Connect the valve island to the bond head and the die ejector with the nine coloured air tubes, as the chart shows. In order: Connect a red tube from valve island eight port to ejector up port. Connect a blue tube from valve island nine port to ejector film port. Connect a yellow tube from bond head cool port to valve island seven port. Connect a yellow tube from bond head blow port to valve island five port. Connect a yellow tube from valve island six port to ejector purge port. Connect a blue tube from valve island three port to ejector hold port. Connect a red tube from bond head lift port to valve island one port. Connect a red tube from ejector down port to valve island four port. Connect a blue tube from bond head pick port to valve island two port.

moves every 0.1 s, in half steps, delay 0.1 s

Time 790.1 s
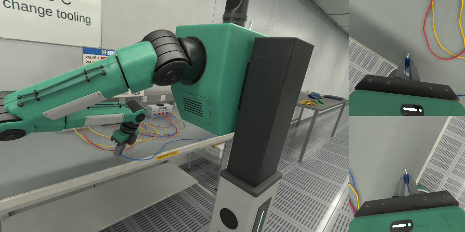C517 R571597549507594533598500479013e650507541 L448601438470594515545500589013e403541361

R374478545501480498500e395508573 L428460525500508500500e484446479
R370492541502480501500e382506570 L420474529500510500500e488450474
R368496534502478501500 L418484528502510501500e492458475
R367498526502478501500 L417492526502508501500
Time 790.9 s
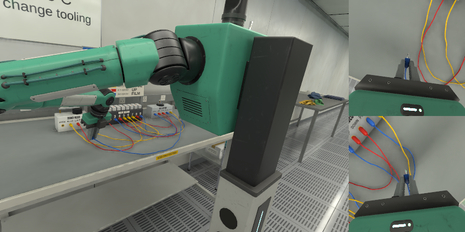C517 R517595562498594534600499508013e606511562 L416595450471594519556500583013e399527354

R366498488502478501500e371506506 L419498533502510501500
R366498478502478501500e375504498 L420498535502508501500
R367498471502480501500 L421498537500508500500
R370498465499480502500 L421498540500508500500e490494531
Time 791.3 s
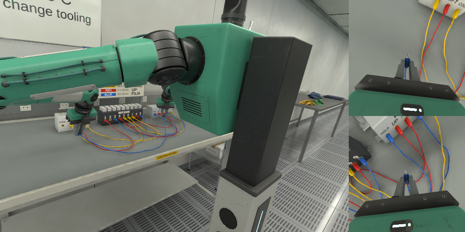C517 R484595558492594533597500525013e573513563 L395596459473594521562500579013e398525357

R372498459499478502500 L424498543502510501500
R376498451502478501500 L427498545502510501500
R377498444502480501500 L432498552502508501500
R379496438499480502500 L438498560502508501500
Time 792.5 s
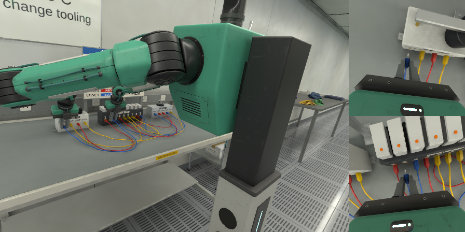C517 R416601531479594527577500564013e516523532 L367604488477594526575500566013e396531384

R503506508 L503500503
L504496501500500500500
hold
hold
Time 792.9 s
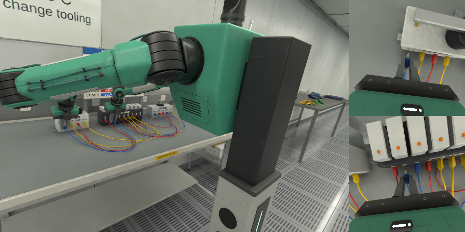C517 R416602532478594526576500565013e516523532 L367605489477594526575500566013e396531385

hold
R506498502
L506496500
hold
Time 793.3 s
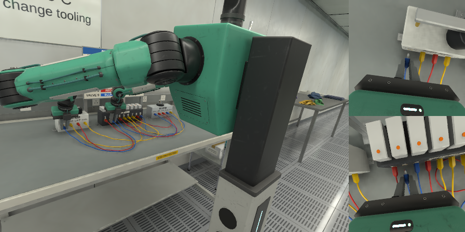C517 R416603532478594526576500565013e516523532 L367605489477594526575500566013e396531385

hold
hold
R498500509 L496498507500502500500
R493500515 L491500516
R491500516 L490500518
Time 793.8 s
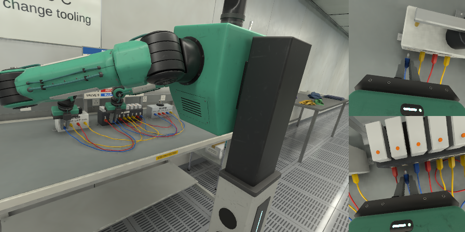C517 R416603533478594526576500565013e516524532 L367605489477594526576500565013e396531385

R492498512 L491498513
R498496506
R500498503
hold
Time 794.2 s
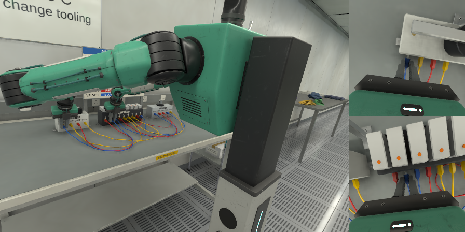C517 R414603535478594525576500565013e514524530 L365605492478594526576500565013e396532388

R502498501
R500498503 L500496503
R495498509 L494496510
R489498516 L489496516
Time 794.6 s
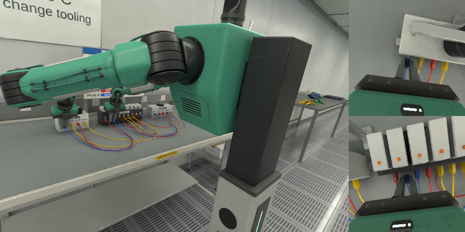C517 R413603536478594525576500565013e514524529 L364605492478594526576500565013e397532389

R489498519502500501500 L487496518
R489498519 L486496520
R490498515 L487496515503500503500
hold
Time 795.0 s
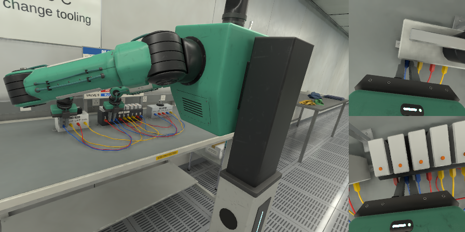C517 R412603537479594525576500565013e512525528 L363605493479594525576500565013e397532392

R491498513 L488498514
hold
R492498512 L490498512
R499498504 L499498504
R507498495 L505498497
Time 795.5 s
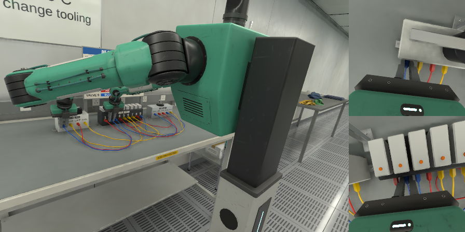C517 R412603537479594525576500565013e512525527 L363605493479594525576500565013e397533392

R510498495 L507498495
L507498495
hold
hold
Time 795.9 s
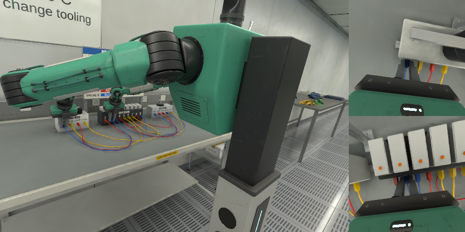C517 R412603537477594526576500565013e514524530 L363605493477594527576500565013e396532390

R505496497500500500500 B500500500
hold
hold
hold
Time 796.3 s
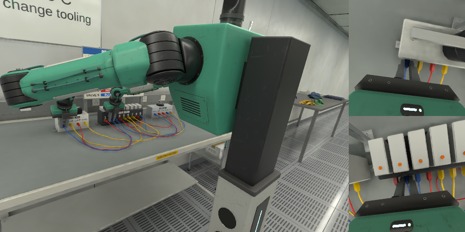C517 R412603537477594526576500565013e514524530 L363605493477594527576500565013e396532389

R504496498
hold
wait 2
R504496498500500500510 L505496497498500499510
R504496498500500500509 L505496497498500499509
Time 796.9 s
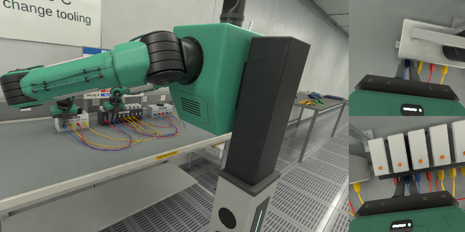C517 R412603537477594526576500565013e514524530 L363605493477594527576500565014e396532390

hold
hold
R504494498 L504492498
R515472489 L512470489
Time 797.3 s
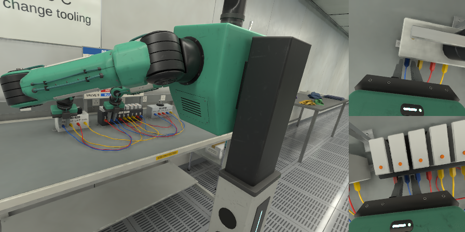C517 R412602536477594526576500565022e514524530 L364605493478594526576500565022e396532389

R525444480 L518444476
R538414477 L520414462
R547396479 L519396453
R553386485 L513388448
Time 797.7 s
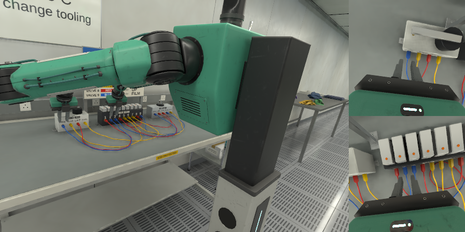C517 R418589533477594526576500565022e518517536 L367591487477594526576500565022e395528383

R556386487498502499500 L507386446e493450447
R554392489 L507390446e496452449
R550400488 L509400450e499460455
R539418486 L513420461
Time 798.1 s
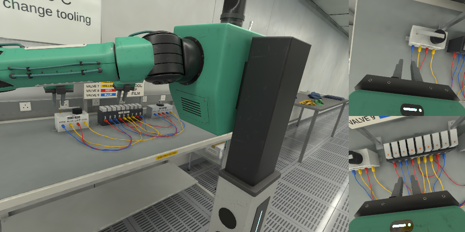C517 R429566530477594526576500564022e527503545 L368568476477594527576500565022e394518370

R527440487 L512440474
R514470493 L508468488
R506490500
hold
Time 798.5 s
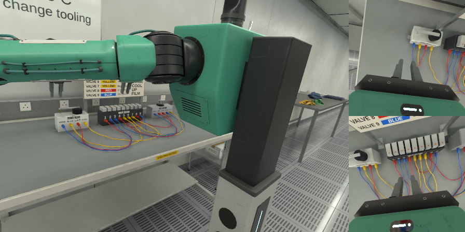C517 R433555528478594526576500564022e531495548 L369558471477594526576500565022e394513364

hold
hold
hold
hold
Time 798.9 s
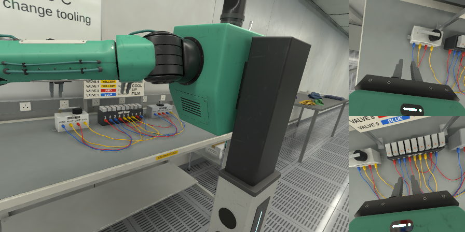C517 R433556528478594526576500564022e531495548 L369558471477594526576500565022e394513364

hold
hold
hold
hold
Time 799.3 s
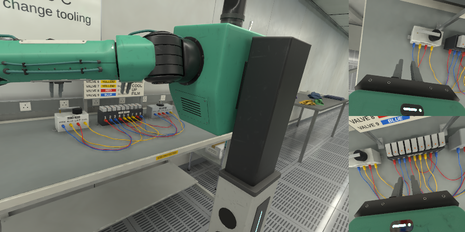C517 R433556528478594526576500564022e531495548 L369558471477594526576500565022e394513364

hold
hold
hold
hold
